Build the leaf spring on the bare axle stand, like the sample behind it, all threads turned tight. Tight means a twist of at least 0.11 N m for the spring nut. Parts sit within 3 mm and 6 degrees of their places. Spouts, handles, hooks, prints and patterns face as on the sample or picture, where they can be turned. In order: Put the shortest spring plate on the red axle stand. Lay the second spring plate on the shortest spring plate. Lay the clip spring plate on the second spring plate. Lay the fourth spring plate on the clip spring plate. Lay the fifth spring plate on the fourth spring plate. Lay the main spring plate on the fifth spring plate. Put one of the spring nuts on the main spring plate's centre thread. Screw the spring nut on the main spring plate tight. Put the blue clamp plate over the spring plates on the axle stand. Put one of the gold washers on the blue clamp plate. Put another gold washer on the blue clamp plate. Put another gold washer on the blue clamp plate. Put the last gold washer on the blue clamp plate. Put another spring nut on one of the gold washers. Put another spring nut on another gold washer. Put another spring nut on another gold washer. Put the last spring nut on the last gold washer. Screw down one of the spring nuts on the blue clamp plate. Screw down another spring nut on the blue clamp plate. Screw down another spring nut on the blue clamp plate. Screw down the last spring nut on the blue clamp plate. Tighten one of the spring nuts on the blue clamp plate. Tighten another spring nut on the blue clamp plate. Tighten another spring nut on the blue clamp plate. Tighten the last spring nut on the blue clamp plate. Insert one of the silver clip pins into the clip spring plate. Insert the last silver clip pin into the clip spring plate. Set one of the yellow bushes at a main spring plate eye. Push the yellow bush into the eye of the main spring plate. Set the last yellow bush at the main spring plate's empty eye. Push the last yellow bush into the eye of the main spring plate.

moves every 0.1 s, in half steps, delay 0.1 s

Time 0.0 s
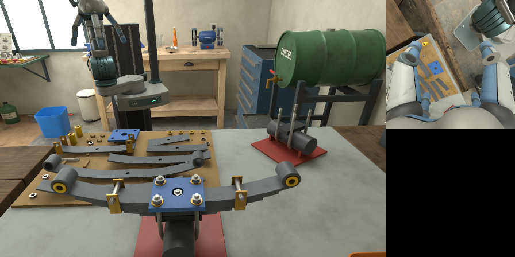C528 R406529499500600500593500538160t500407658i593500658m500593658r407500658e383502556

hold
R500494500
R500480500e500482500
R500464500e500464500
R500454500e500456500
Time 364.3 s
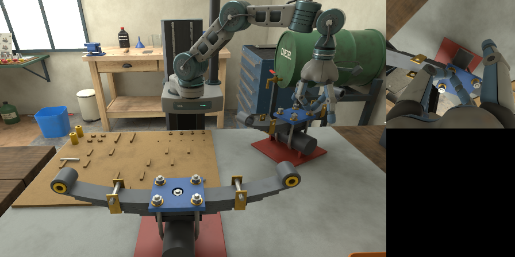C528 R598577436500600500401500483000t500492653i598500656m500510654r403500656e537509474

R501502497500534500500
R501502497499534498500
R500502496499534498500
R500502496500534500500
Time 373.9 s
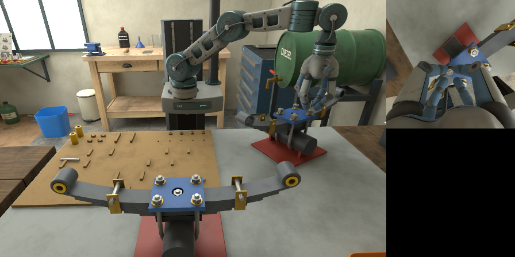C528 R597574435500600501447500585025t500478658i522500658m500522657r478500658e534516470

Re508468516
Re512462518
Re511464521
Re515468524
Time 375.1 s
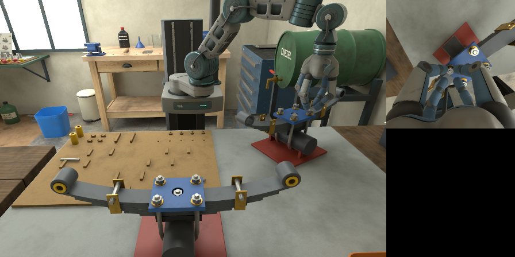C528 R597574436500600500447500585025t500478658i522500658m500522657r478500658e540503480

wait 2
R500518500500492500500
R500534500500484500500
R500526500500486500500
hold
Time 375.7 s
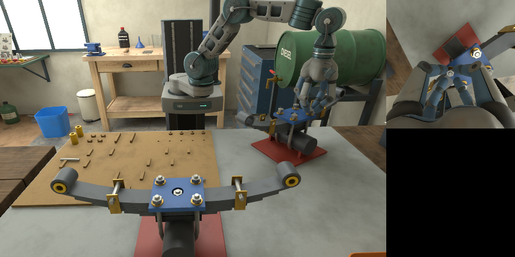C528 R597577436500600500442500581025t500478658i522500658m500522657r478500658e540503479

hold
R500500500500504500500t500505500i495500500m500496500r505500500
R500500500500512500500
R500500500500526500500t500505500i495500500m500496500r505500500
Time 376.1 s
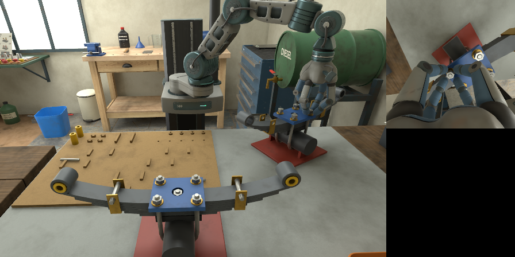C528 R597578436500600500441500581024t500479658i521500658m500522657r479500658e540503479

R500500500500542500500t500501500i495500500m500496501r505500500
R500500500500570500500m500496501
R498500501500594500500t500504499i496500498m500497499r504500498
R498500501500604500500t500508496i490500494m500492495r510500494
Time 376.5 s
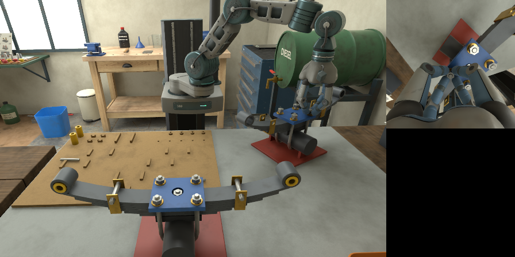C528 R597578436500600500470500595016t500482658i517500658m500517658r483500658e541503479

R500500500500606500500t500511495i485500491m500487492r515500491
R500500500500606500500t500510495i485500492m500486492r516500491
R500498500500606500500m500487493
R500498500500606500500
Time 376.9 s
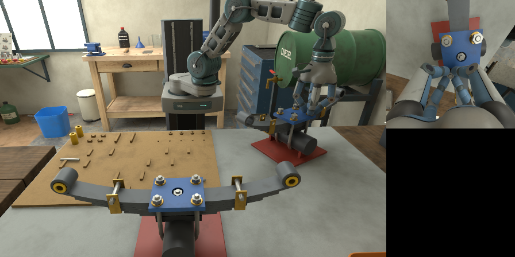C528 R597579436500600500545500589013t500484657i516500657m500516657r484500657e542502481

R500498500500606500500
R500498500500606500500
R500498500500606500500
R498498501500606500500e513500513
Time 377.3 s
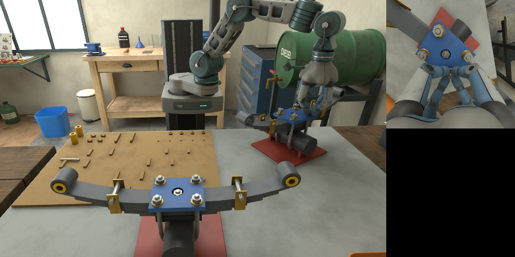C528 R597579436500600500595500531013t500484657i516500657m500516657r484500657e544502483

R498498501500606500500
R498498501500606500500
R498498501502606499500
R498498501502606499500
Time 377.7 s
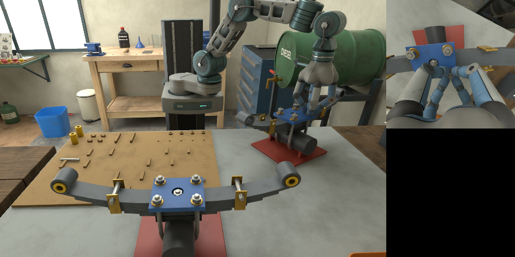C528 R597579436500600500589500454013t500484657i516500657m500516657r484500657e546502485

R498498501500606500500
R498498501500606500500
R498498501500606500500
R498498501500604500500
